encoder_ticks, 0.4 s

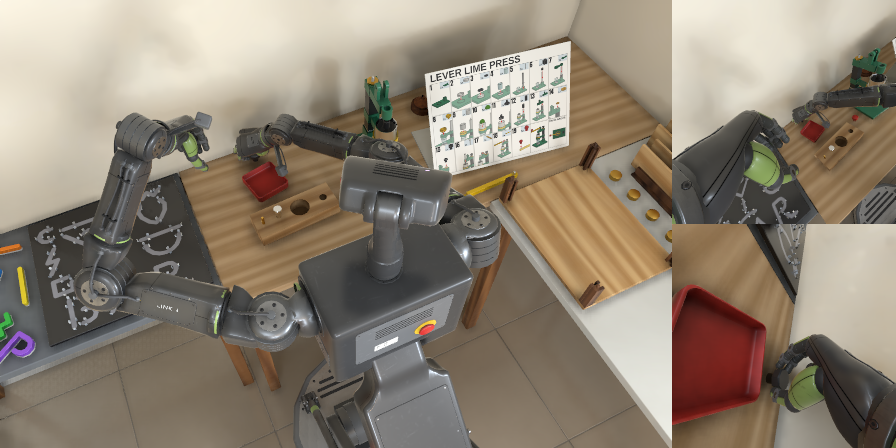R joints 76 -3 -80 38 69 -39 -40, 694 69 29, 47 -16 -87, 31 95 0, 27, tips 16 24 124, 24 66 125, 6 66 125, -10 40 63, -21 39 57. L joints 103 56 -45 105 100 -103 44, 399 226 411, -6 -25 -97, -96 26 -1, 35, tips 16 -21 125, 21 -72 125, 5 -72 125, -13 -72 122, -27 -75 109. Torso joints 334. Base. Camera -429 274 1309, 52 -21 -83, -41 -91 -3
2908,2010,1143,2482,2837,1600,1598,27,16,24,124,24,66,125,6,66,125,-10,40,63,-21,39,57,3217,2686,1537,3242,3183,872,2553,35,16,-21,125,21,-72,125,5,-72,125,-13,-72,122,-27,-75,109,334,0,0,2048

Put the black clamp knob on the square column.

2945,2038,1123,2537,2850,1573,1637,12,17,47,118,22,53,121,5,54,121,-10,40,58,-21,40,54,3216,2686,1537,3243,3183,873,2554,36,16,-21,125,21,-73,125,4,-72,125,-13,-72,122,-27,-75,109,335,0,0,2048
